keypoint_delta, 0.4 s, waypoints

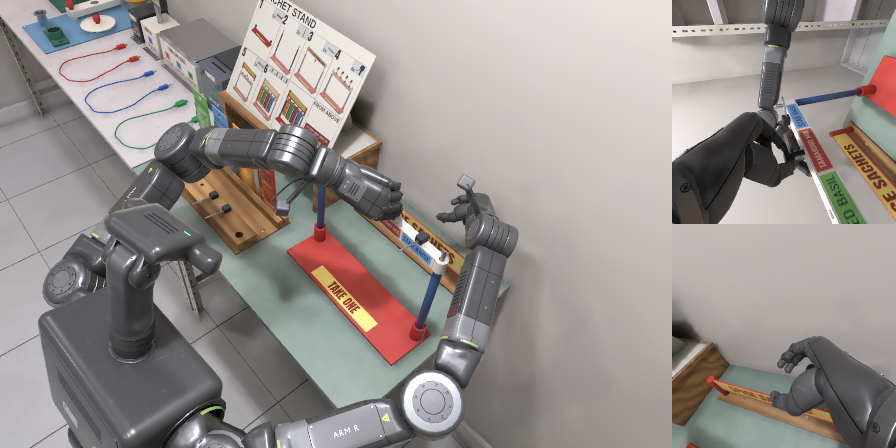R 286 800 749, -46 71 54, 76 1 65, 36, tips 15 21 124, 24 72 125, 7 72 125, -10 40 66, -22 39 59. L 140 685 651, 66 58 47, -60 3 80, 5, tips 15 -32 124, 16 -58 126, 7 -45 64, -10 -42 56, -22 -41 51. Base. Camera 1003, 4 75 66, 100 -5 0

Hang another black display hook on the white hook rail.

R500500500500500501500500501t500500500i500499500m500500500r500500500l500500500 L500511500503501496498501504t501492498i501508498m500500500r500500500l500500500 B500500500
